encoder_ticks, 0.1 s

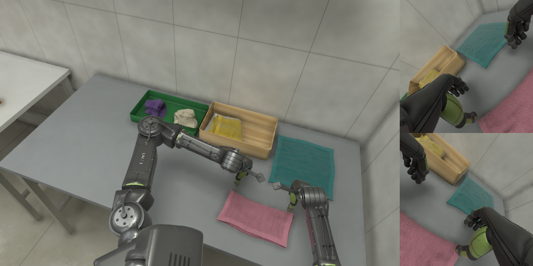R joints 91 1 -88 58 79 -59 21, 596 112 70, -5 -1 -100, 77 64 -4, 53, tips 15 13 125, 21 81 126, 4 81 126, -13 78 122, -27 82 109. L joints 101 60 -100 116 61 -83 85, 487 282 68, -5 -3 -100, -90 -44 6, 53, tips 15 -13 124, 21 -81 125, 4 -81 125, -12 -81 122, -28 -82 110. Torso joints 295. Base. Camera 41 -132 972, 34 58 -74, 88 -48 3
3081,2054,1051,2706,2947,1376,2287,53,15,13,125,21,81,126,4,81,126,-13,78,122,-27,82,109,3198,2732,911,3371,2744,1108,3011,53,15,-13,124,21,-81,125,4,-81,125,-12,-81,122,-28,-82,110,295,0,0,2048

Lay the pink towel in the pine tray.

3093,2089,1032,2802,2901,1360,2424,57,15,11,125,21,83,125,4,83,126,-13,84,122,-28,86,109,3191,2754,919,3368,2750,1171,2921,57,15,-11,124,21,-83,125,4,-82,125,-12,-83,122,-28,-86,109,295,0,0,2048
